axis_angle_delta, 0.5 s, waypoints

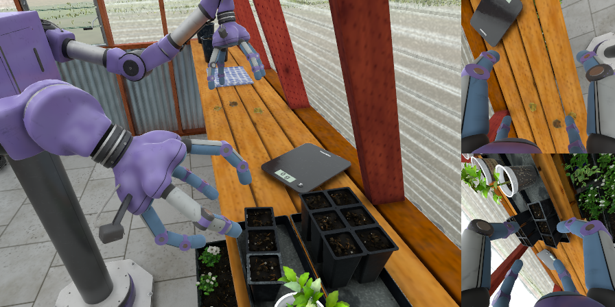R 662 -576 1153, 73 1 -69, -23 94 -24, 110, tips 0 -65 179, 64 0 179, 0 64 179, -64 0 179. L 758 54 1176, 14 -27 -95, -86 -52 2, 195, tips 0 110 179, 110 0 179, 0 -110 179, -110 0 179. Camera 668 -940 1484, 4 85 -53, 100 -8 -4

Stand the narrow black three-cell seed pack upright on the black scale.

right position: 5.6 0.7 -4.9; rotation: -0.61 0.56 0.56 26.4; gripper: 11.0; thumb: 0.0 0.0 0.0; index: 0.0 0.0 0.0; middle: 0.0 0.0 0.0; ring: 0.0 0.0 0.0
left position: 0.0 0.0 0.0
